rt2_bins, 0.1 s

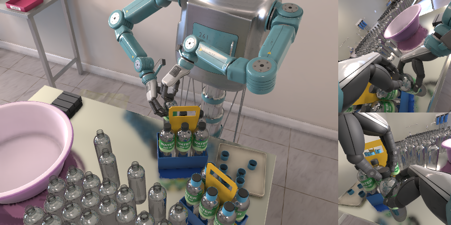R 362 -58 151, -11 81 -57, 99 13 0, 51, tips 17 13 124, 22 79 125, 3 79 125. L 360 -55 220, 0 0 -100, -96 28 0, 20, tips 15 -29 124, 21 -64 125, 4 -64 125. Base. Camera 1123 385 1003, -61 -36 -71, -52 85 2

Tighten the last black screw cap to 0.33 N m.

0 128 128 128 128 128 128 160 128 128 128 128 128 128 128 128 128 128 128 128 128 128 94 240 128 128 128 128 128 128 128 128 128 128 128 128
